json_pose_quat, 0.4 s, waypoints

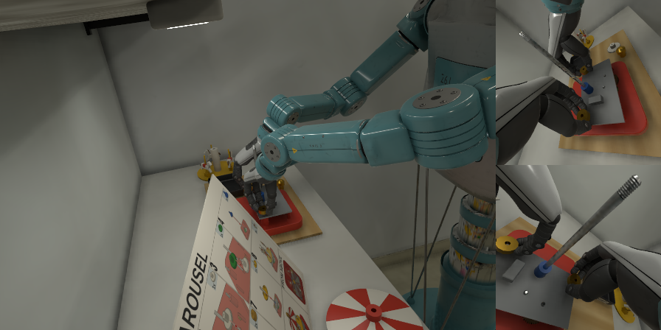R 596 -134 881, 0 0 -100, 100 -10 0, 19, tips 16 30 124, 23 64 125, 6 64 125. L 582 -12 882, 0 1 -100, -59 81 1, 20, tips 14 -28 125, 24 -62 126, 7 -63 126. Base. Camera 624 678 1338, -2 -90 -44, -99 9 -13
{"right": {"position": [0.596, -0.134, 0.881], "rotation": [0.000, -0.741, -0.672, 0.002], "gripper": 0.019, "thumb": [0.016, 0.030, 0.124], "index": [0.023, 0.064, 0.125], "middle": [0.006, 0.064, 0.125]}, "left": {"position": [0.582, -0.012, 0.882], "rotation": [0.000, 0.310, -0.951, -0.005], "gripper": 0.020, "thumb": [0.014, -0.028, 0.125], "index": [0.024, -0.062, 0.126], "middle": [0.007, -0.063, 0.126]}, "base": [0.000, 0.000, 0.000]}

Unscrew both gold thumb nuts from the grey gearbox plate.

{"right": {"position": [0.596, -0.135, 0.882], "rotation": [0.002, -0.505, -0.863, 0.004], "gripper": 0.003, "thumb": [0.015, 0.041, 0.121], "index": [0.022, 0.059, 0.124], "middle": [0.006, 0.059, 0.123]}, "left": {"position": [0.581, -0.012, 0.882], "rotation": [0.001, 0.580, -0.814, 0.000], "gripper": 0.003, "thumb": [0.016, -0.043, 0.121], "index": [0.023, -0.053, 0.124], "middle": [0.006, -0.057, 0.123]}}
